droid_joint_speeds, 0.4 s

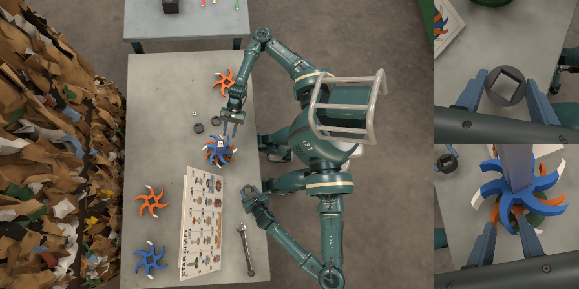R joints 75 56 -80 124 -89 49 -12, 403 -65 116, 17 68 -71, 97 -24 -1, 31. L joints 65 88 -86 135 -80 39 -40, 323 197 49, 19 -64 -74, -96 -27 -1, 52. Torso joints 280. Base. Camera 487 308 1332, -2 -26 -97, -100 4 1

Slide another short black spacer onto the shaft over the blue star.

[-0.06, 0.59, 0.20, -0.01, 0.67, 0.26, -0.85, 0.67, 0.51, -0.31, 0.34, 0.05, 0.11, 0.49, 0.74, 0.62, 0.000, 0.000, 0.000, 0.000]
